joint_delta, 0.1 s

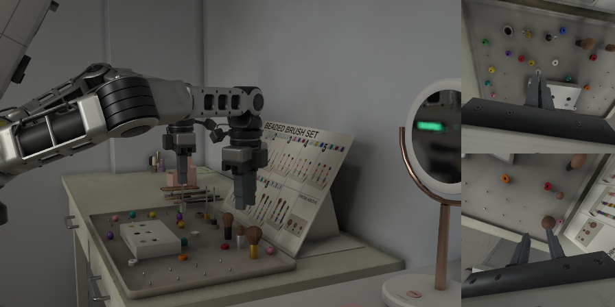R joints 114 24 -114 63 -64 87 -97, 559 -177 887, 0 0 -100, 75 66 1, 31. L joints 121 19 -115 83 -60 81 -123, 479 75 891, 1 0 -100, 2 -100 0, 3. Torso joints 241. Base. Camera 227 -1116 1147, 30 94 -16, 95 -30 0

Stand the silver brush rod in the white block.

R499500500500500499500500 L515453508528522478564497 B500500500
